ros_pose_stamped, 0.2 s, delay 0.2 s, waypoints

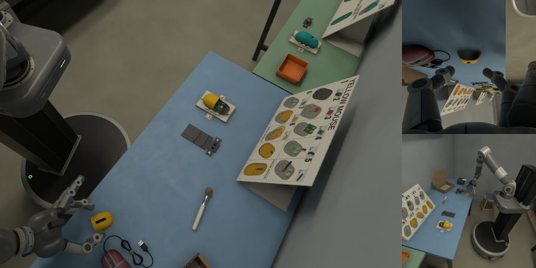R 402 -326 56, 48 43 -76, -67 74 0, 64, tips 0 -45 176, 30 124 157, 0 42 178, -30 125 156. Camera 660 -359 861, -2 44 -90, 97 22 9
pose: {position: {x: 0.4017, y: -0.3256, z: 0.0557}, orientation: {x: -0.337, y: 0.877, z: 0.125, w: 0.320}}
gripper: {position: 0.0637}
thumb: {thumb_x: 0.0000, thumb_y: -0.0446, thumb_z: 0.1759}
index: {index_x: 0.0303, index_y: 0.1244, index_z: 0.1570}
middle: {middle_x: 0.0000, middle_y: 0.0424, middle_z: 0.1780}
ring: {ring_x: -0.0303, ring_y: 0.1250, ring_z: 0.1565}

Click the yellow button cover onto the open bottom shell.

pose: {position: {x: 0.4028, y: -0.3254, z: 0.0276}, orientation: {x: -0.334, y: 0.880, z: 0.123, w: 0.316}}
gripper: {position: 0.0640}
thumb: {thumb_x: 0.0000, thumb_y: -0.0450, thumb_z: 0.1760}
index: {index_x: 0.0303, index_y: 0.1241, index_z: 0.1571}
middle: {middle_x: 0.0000, middle_y: 0.0426, middle_z: 0.1779}
ring: {ring_x: -0.0303, ring_y: 0.1248, ring_z: 0.1565}
